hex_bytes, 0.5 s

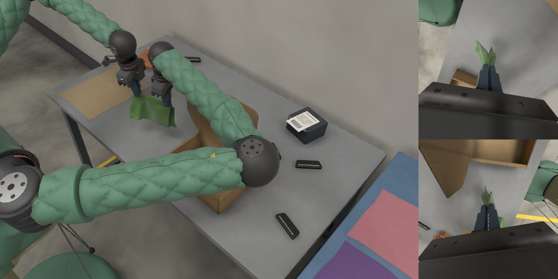R -146 819 984, -1 100 10, -41 9 -91, 4. L -261 820 1041, 8 100 5, 41 -8 91, 3. Base. Camera 1052, 0 72 70, 100 -1 0

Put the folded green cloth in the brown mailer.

B1795A7A68E7838997FFF4E874C8037427D89C1F37800800800
